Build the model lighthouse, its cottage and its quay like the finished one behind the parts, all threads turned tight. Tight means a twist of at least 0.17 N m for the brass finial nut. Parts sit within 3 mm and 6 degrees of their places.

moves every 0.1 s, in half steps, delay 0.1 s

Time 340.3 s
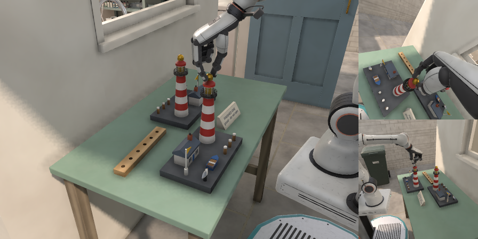C531 R523592482501600499400501497000t507552676i535582678m509563599r486559588l469558579e646528441

Rt511504499i493496498
Rt511505498i493494497
Rt511506498i495493498
Rt509507498i496492498
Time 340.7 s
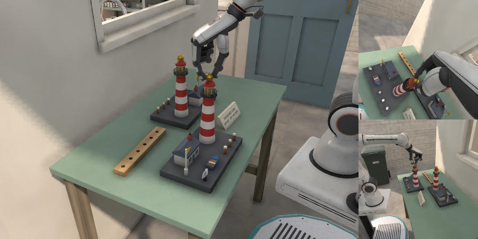C531 R523592483501600499400501497006t515547676i527587678m509563599r486559588l469558579e646528441

Rt504499500i497500500
Rt502497500i499503500
Rt501496499i501504499
Rt496498499i505502499
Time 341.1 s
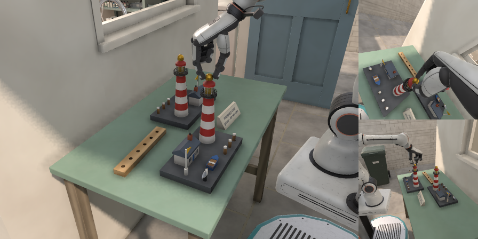C531 R523592483501600499400501497010t521545676i522589678m509563599r486559588l469558579e646528441

Rt489501500i511499500
Rt484506500i515494500
Rt486508500i513492500
Rt493508500i505492499
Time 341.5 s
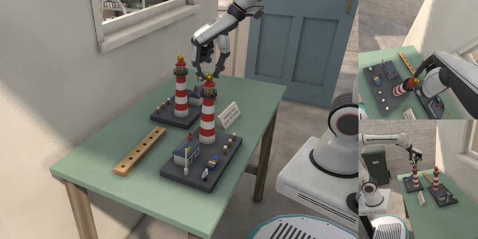C531 R524592482501600499400501497010t511544676i534588678m509563599r486559588l469558579e646528441

Rt501508500i498492499
Rt506509499i495492498
Rt508506500i496494499
Rt507504500i496495499
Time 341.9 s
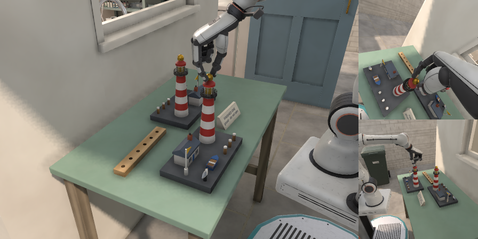C531 R523592482501600499400501497000t505553676i538580678m509563599r486559588l469558579e646528441

Rt508503499
Rt509503499i495496498
Rt510503498i494496497
Rt511503498i493496497
